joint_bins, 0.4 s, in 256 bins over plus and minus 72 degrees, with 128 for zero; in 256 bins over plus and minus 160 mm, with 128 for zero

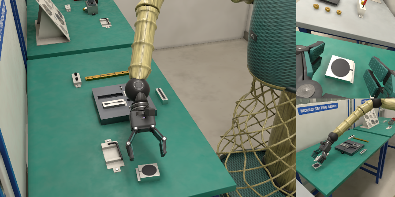R joints 102 -7 52 77 13 -15 92, 729 434 80, -1 81 -58, 100 1 -1, 91. Torso joints 686. Camera 872 1239 852, -15 -82 -56, -98 18 0

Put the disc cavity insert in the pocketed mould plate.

127 126 128 126 128 128 128 208 128
